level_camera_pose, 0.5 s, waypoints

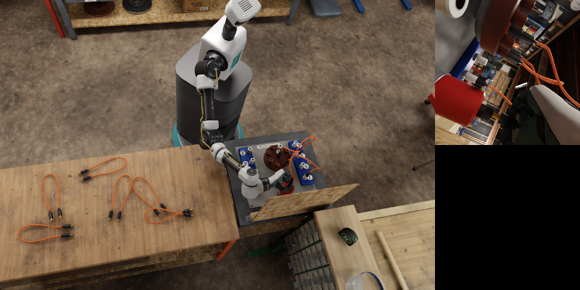R 490 1368 506, 94 16 -31, 32 -8 94, 2, tips 18 35 105, 19 59 107, 7 45 62, -10 43 56, -22 42 51. Base. Camera 2387, 9 89 45, 100 -10 0
R623842377594516469532492594002t500500500i500500500m500500500r500500500l500500500 B500500500

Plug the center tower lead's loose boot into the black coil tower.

R622842376594517469533492594000t505528480i507472477m500500499l501500499
